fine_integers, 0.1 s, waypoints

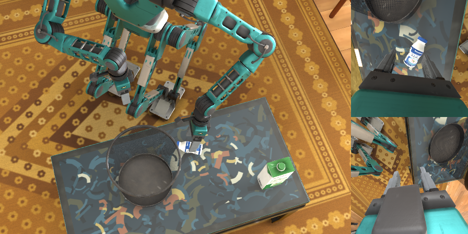R 337 119 677, 10 13 -99, 66 74 16, 55. L 325 409 513, 39 -2 -92, -79 -52 -32, 69. Camera 914 582 2181, -36 -15 -92, -46 89 3
33713,11866,67660,10941,28805,2438,5529,32524,40860,51277,-25440,14278,-5271,6888

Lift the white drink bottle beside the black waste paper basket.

33651,11849,67689,10926,28781,2542,5529,32410,40977,51203,-25121,14842,-4109,6888
